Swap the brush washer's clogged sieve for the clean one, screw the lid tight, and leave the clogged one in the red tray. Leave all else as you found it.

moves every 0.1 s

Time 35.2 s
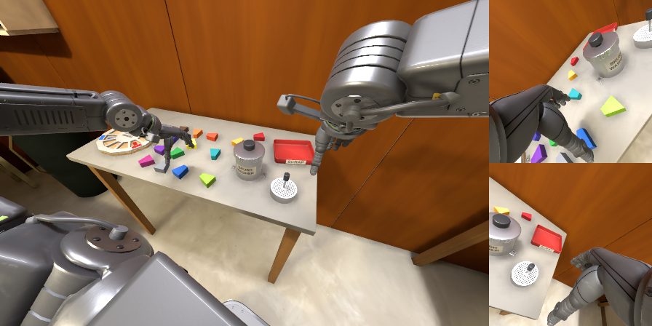C543 R537560314500600500554500584081t513490603i518589604m503590605r489590602l476588586e573496238 L445587351500600500446500416081t513510603i518411604m503410605r489410602l476412586e390519275

R500499498 L500499499
L500494499
L500486498
L501477498
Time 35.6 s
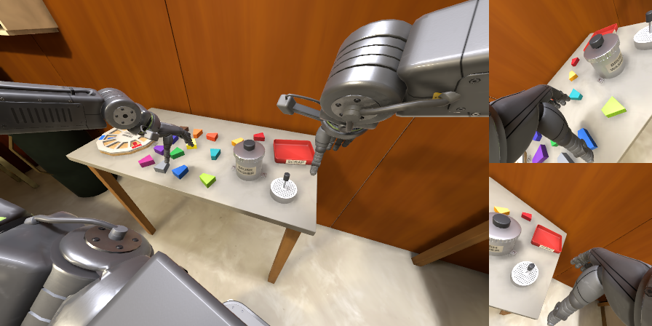C543 R537560314500600500554500584081t513490603i518589604m503590605r489590602l476588586e573496238 L445585351500600500446500416081t513510603i518411604m503410605r489410602l476412586e390519275

L501471498
L501471499
R501500499 L500475499
L500483499
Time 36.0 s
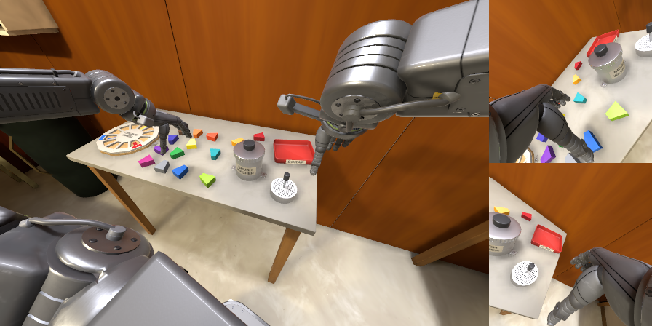C543 R537560314500600500554500584081t513490603i518589604m503590605r489590602l476588586e573496238 L445577351500600500446500416081t513510603i518411604m503410605r489410602l476412586e389519273

hold
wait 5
L501499498
L501499497
hold
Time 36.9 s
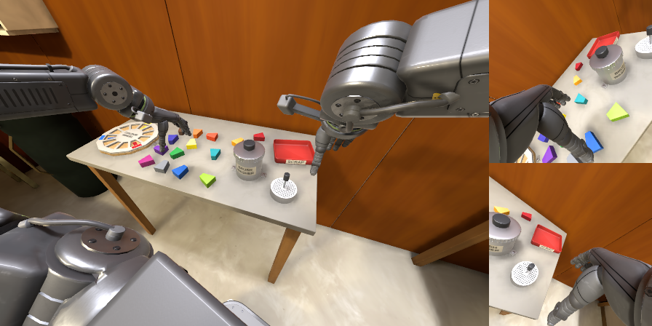C543 R537560314500600500554500584081t513490603i518589604m503590605r489590602l476588586e573496238 L445575351500600500446500416081t513510603i518411604m503410605r489410602l476412586e389519272

hold
hold
hold
L500499499 B500504502
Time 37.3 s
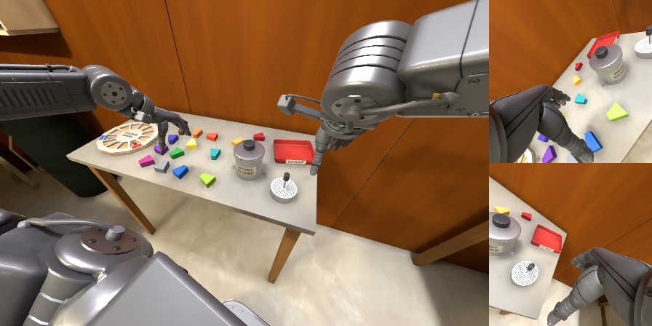C543 R537560314500600500554500584081t513490603i518589604m503590605r489590602l476588586e573496238 L445575351500600500446500416081t513510603i518411604m503410605r489410602l476412586e389519272

B501514506
B503528512
B504540517
B505549521
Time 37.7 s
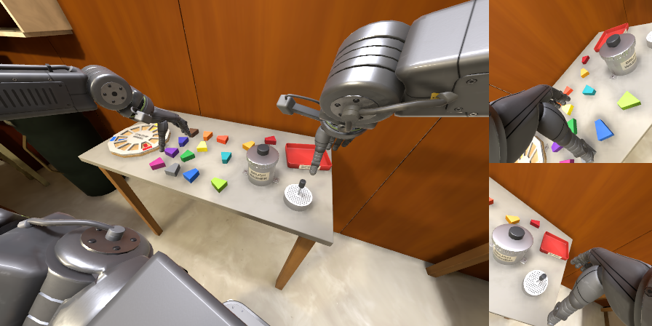C543 R537560315500600500554500584081t513490603i518589604m503590605r489590602l476588586e574497237 L445574352500600500446500416081t513510603i518411604m503410605r489410602l476412586e390519272

B505553523
B505552523
B504547520
B503539516
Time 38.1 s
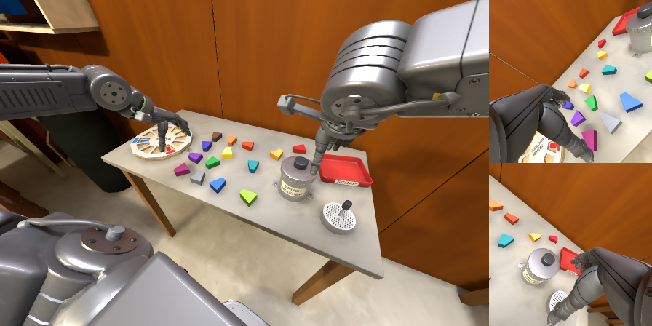C543 R537560314500600499554500584081t513490603i518589604m503590605r489590602l476588586e576496236 L445575351500600499446500416081t513510603i518411604m503410605r489410602l476412586e392519271

B502527512
B501513506
hold
hold
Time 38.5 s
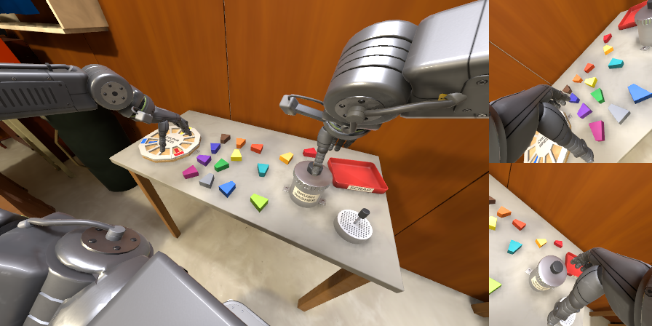C543 R538560314500600500554500584081t513490603i518589604m503590605r489590602l476588586e574496238 L446574351500600500446500416081t513510603i518411604m503410605r489410602l476412586e390519272

hold
hold
hold
hold
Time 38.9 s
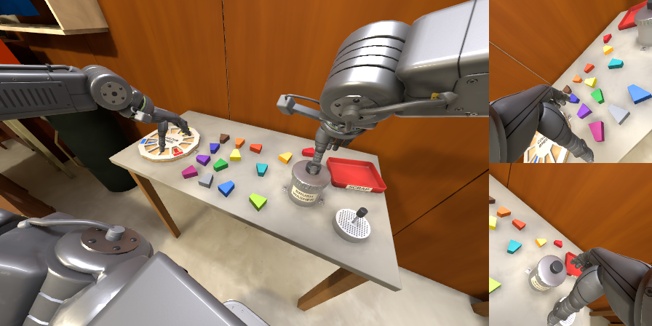C543 R537560314500600500554500584081t513490603i518589604m503590605r489590602l476588586e573496238 L445575351500600500446500416081t513510603i518411604m503410605r489410602l476412586e389519272

hold
hold
hold
hold
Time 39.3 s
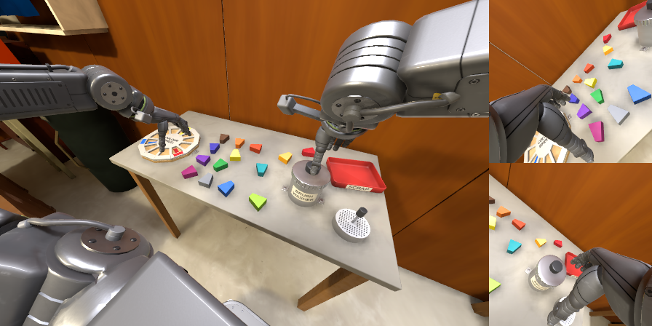C543 R537560314500600500554500584081t513490603i518589604m503590605r489590602l476588586e573496239 L445574351500600500446500416081t513510603i518411604m503410605r489410602l476412586e389519272

hold
hold
L501500498500500498500
L502502498499499495500e493514502
L504504499498499492500e488524505
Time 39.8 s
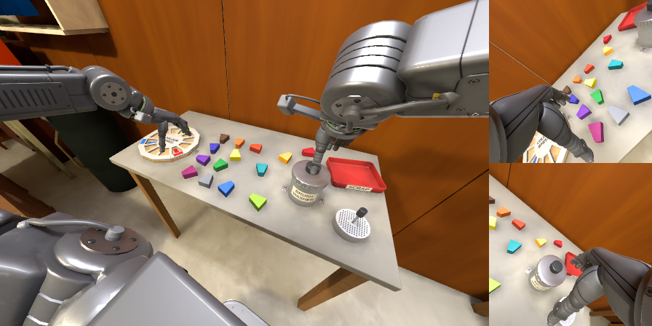C543 R537560314500600500554500584081t513490603i518589604m503590605r489590602l476588586e573496238 L445575351502600499447500415081t513510603i518411604m503410605r489410602l476412586e388520272

L508506500497500489500e485534509
L514507500496501486500e484542512
L522508500495503484500e486549519
L531507500494505483500e490554526
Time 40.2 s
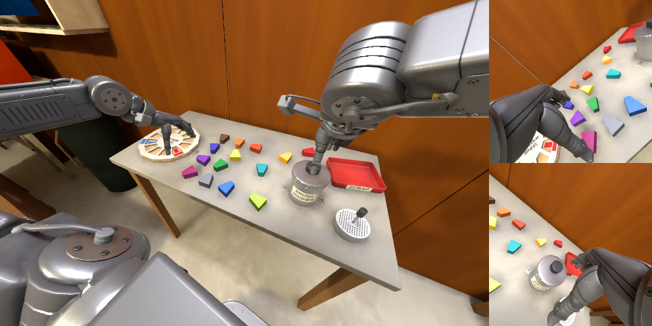C543 R537560314500600500554500584081t513490603i518589604m503590605r489590602l476588586e573496238 L449577351516599495447504416081t513510603i518411604m503410605r489410602l476412586e383533275

L540504501493508483500e496555535
L550499500494511485500e503552542
L559493498495515487500e512547551
L566486494497517491500e520536556
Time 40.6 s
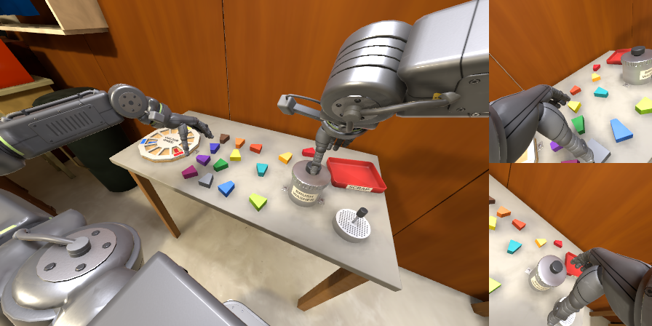C543 R537560314500600500554500584081t513490603i518589604m503590605r489590602l476588586e573496238 L462578351531594486440508420081t513510603i518411604m503410605r489410602l476412586e383550288

L569479491499519495500e528522558
L568473487501520499500e535508558
Re500500501 L565468484504520503500e539494554
L558465482507518506500e540482547
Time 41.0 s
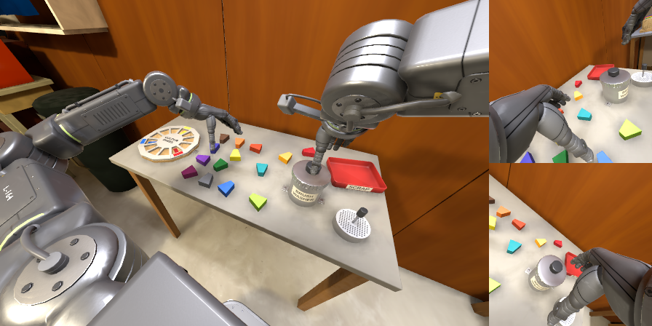C543 R537560314500600500554500584081t513490603i518589604m503590605r489590602l476588586e573496238 L486571348531592477423510437081t513510603i518411604m503410605r489410602l476412586e394555307

L551463481510516510500e541468540
L542463481512513512500e538459530
L533465482513509513500e533453519
L524467485513506513500e528455511
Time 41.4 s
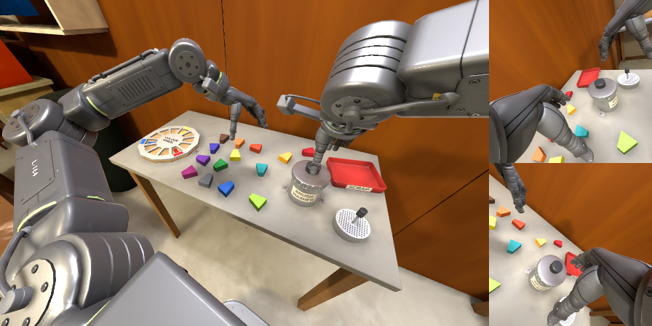C543 R537560314500600500554500584081t513490603i518589604m503590605r489590602l476588586e573496238 L501560342516597484413506451081t513510603i518411604m503410605r489410602l476412586e406544318

L517471487512503512500e524458505
L512475490511502511500e519464501
L508481492509501508500e514471498
L504487495507500506500e509480497
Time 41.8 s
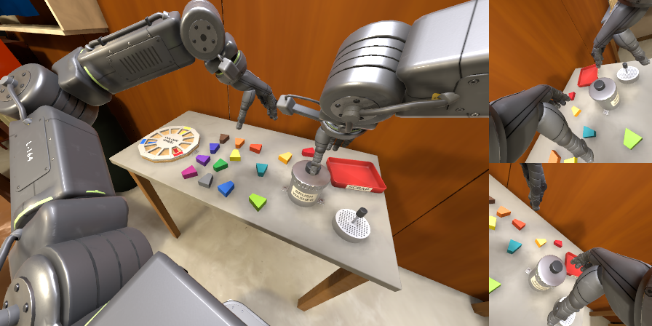C543 R537560314500600500554500584081t513490603i518589604m503590605r489590602l476588586e573496238 L505551339503600496411501454081t513510603i518411604m503410605r489410602l476412586e413531319

L502492497
hold
hold
hold
hold
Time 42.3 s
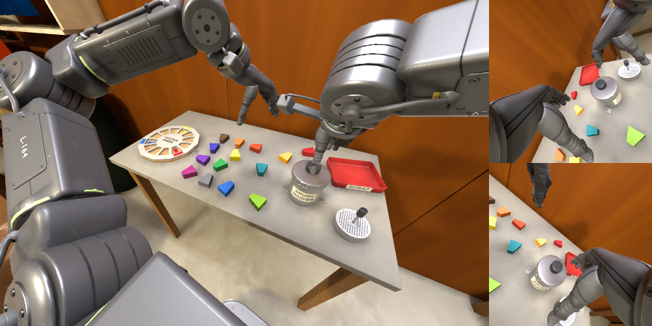C543 R537560314500600500554500584081t513490603i518589604m503590605r489590602l476588586e573496238 L505549339500600500411500454081t513510603i518411604m503410605r489410602l476412586e414528318

Lt500503499i500496498m500498499
Lt500510495i500489494m500492496r500495498l500498499
Lt499516491i500483490m500488493r500488493l499492495
Lt499517488i500481487m500482488r500485491l499489491
Lt498512490i500486489r500485489l498485486
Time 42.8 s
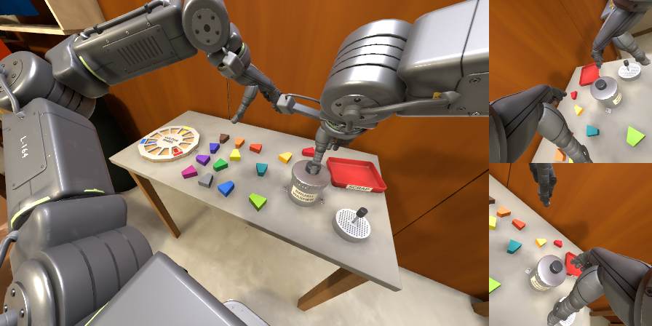C543 R537560314500600500554500584081t513490603i518589604m503590605r489590602l476588586e573496238 L505549339500600500411500454081t512527594i518396596m503395596r489397595l476405581e414528318

Li500492492m500491493
Lm500496496r500494494
Lt501501499r500497497l499497496
R503500498t500503501i500497501m500497500r500497500l500498501 Lt502501499
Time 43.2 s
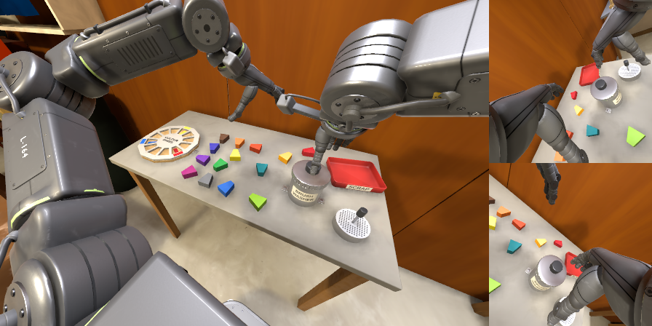C543 R537560314500600500554500584081t513490603i518589604m503590605r489590602l476588586e573496238 L505549339500600500411500454081t511531589i518390590m503389591r489389588l474396571e414528318

R512502496t500509501i500491501m500491500r500491500l500494503
R525505494t500512501i500488501m500488500r500488500l500492504 L503500498
R541508491t500511500i500488500m500488500r500488500 L512505496500501500500
R554511489t500511500i500490500m500488500r500488500l501494503e536510478 L525511495500502500500
